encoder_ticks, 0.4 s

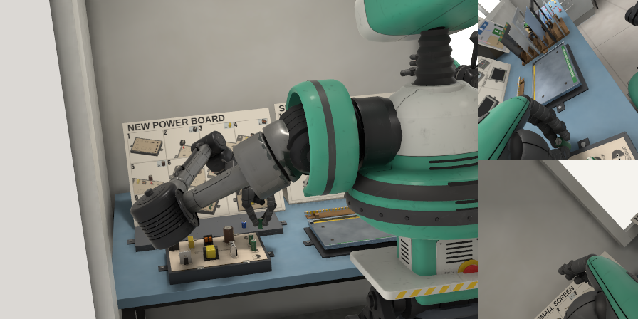R joints 19 16 5 133 33 -55 80, 528 -167 1207, 56 82 -5, 82 -56 11, 96, tips 15 -12 123, 21 106 124, 4 106 125, -13 107 122, -28 104 102. L joints 20 62 -18 109 94 -76 -56, 411 251 895, -1 -1 -100, -19 98 -1, 3, tips 15 -38 124, 25 -57 125, 6 -56 125, -10 -43 56, -22 -42 51. Torso joints 276. Base. Camera -989 482 1505, 94 -13 -31, -16 -99 -6
2266,2236,2107,3566,2428,1425,2955,96,15,-12,123,21,106,124,4,106,125,-13,107,122,-28,104,102,2275,2750,1842,3287,3121,1187,1413,3,15,-38,124,25,-57,125,6,-56,125,-10,-43,56,-22,-42,51,276,0,0,2048

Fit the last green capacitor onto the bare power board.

2266,2236,2107,3566,2428,1425,2955,96,15,-12,123,21,106,124,4,106,125,-13,107,122,-28,104,102,2374,2703,1754,3207,3179,925,1058,0,17,-50,120,23,-50,124,6,-52,123,-11,-43,55,-22,-42,51,276,0,0,2048
